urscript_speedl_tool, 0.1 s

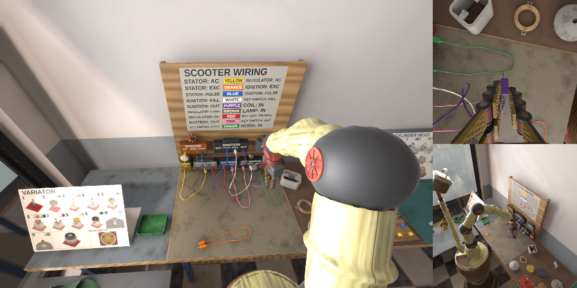R 267 679 496, 17 98 4, 30 -1 -96, 11. Base. Camera 864, 0 65 76, 100 0 0

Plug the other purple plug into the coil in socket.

speedl(in_tool([0.031, -0.056, -0.039, 0.11, 0.00, -0.68]), a=5)
rq_move(254)
set_base([0.000, 0.000, 0.00])
